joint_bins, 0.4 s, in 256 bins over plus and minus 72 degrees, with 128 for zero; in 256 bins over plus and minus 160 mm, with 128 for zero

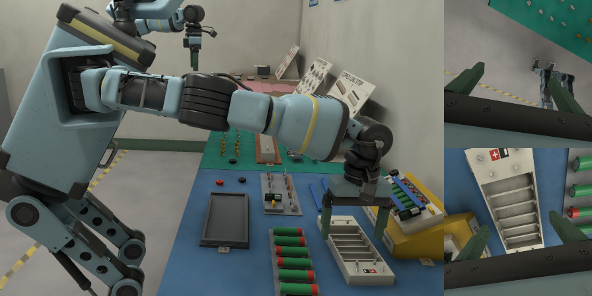R joints 124 50 -113 51 105 -78 96, 603 -526 843, -1 0 -100, -99 14 1, 102. L joints 34 106 16 115 114 -101 29, 365 446 1071, 0 0 -100, 0 -100 0, 110. Torso joints 376. Base. Camera 220 -1155 1257, 16 93 -32, 99 -16 2

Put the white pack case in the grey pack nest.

125 128 129 128 127 132 129 236 128 128 128 128 128 128 128 255 128 128 128 128
